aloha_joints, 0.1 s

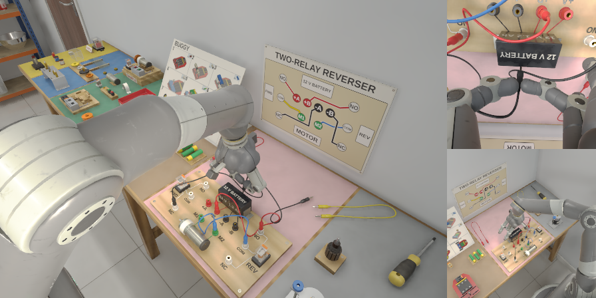R joints 49 31 60 102 -52 65 -82, 626 -34 948, 17 -1 -99, 5 100 0, 2, tips 0 -16 158, 30 96 176, 0 9 161, -30 96 176. Torso joints 649. Base. Camera 212 -388 1553, 52 54 -66, 70 -72 -3
[0.863, 0.535, 1.046, 1.780, -0.902, 1.141, -1.437, 0.01, 0.000, -0.016, 0.158, 0.030, 0.096, 0.176, 0.000, 0.009, 0.161, -0.030, 0.096, 0.176, 0.649, 0.000, 0.000, 0.000]

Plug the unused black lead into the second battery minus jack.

[0.871, 0.515, 1.059, 1.751, -0.888, 1.184, -1.476, 0.00, 0.000, -0.004, 0.151, 0.030, 0.096, 0.175, 0.000, -0.010, 0.149, -0.030, 0.095, 0.176, 0.649, 0.000, 0.000, 0.000]
